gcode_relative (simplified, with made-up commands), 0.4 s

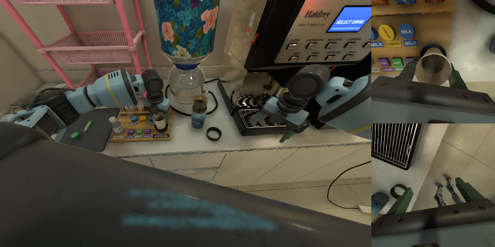R 450 -216 162, 0 0 -100, -56 -83 0, 100. L 464 252 85, 0 1 -100, 3 -100 -1, 63. Base. Head 15 49. Camera 83 20 541, 64 17 -75, 25 -97 0

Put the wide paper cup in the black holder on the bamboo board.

T2 G91 G1 X0.1 Y-0.3 Z-22.4 A0.0 B0.0 C0.0 S61.7
